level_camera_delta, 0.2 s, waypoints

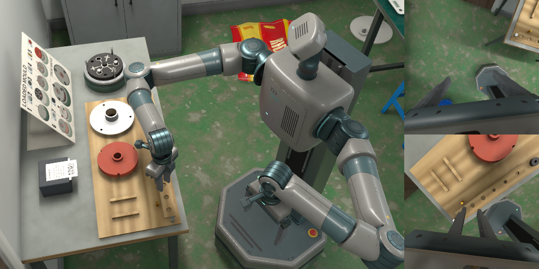R -90 1492 934, 0 100 1, 54 -1 84, 33. L 228 1315 685, 0 100 0, -60 0 80, 128. Base. Camera 1608, 3 79 61, 100 -3 0

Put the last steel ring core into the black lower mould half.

R526516432499500500500 L500500500
